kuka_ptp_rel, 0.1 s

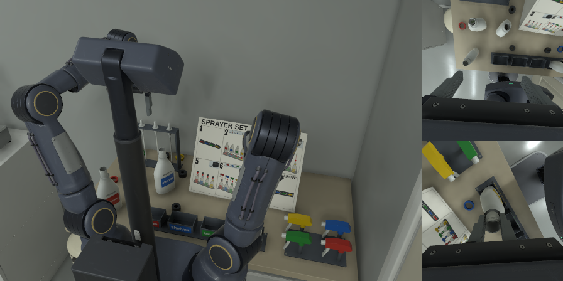R joints -65 9 -61 126 -15 52 131, 324 -210 1039, 0 0 -100, -89 45 0, 25. L joints -20 8 1 78 -19 101 18, 396 206 1277, 0 0 -100, 0 -100 0, 110. Torso joints 572. Base. Camera -577 -304 1891, 80 20 -57, 24 -97 -1

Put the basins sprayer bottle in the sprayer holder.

R: GRIP(52.1)
L: PTP_REL {A1 -0.01, A2 0.03, A3 0.01, A4 0.04, A5 0.01, A6 -0.06, A7 0.03}
L: GRIP(70.0)
